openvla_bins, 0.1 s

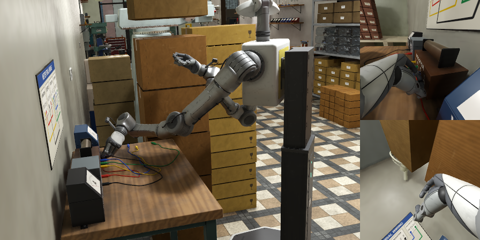R -22 -315 1877, -76 0 -65, -52 -60 60, 12, tips 16 31 122, 18 71 124, 7 47 80, -11 43 71. L -372 179 1746, -54 84 -8, -25 -7 96, 0, tips 18 -39 122, 20 -60 124, 7 -49 68, -11 -47 60. Base. Camera 656, -6 -96 -27

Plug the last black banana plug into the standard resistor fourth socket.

128 128 128 128 128 128 29 128 128 128 128 128 128 128 128 128 128 128 128 128 128 128 128 128 128 0 128 129 128 128 126 129 128 128 128 128 128 128 128 128 128
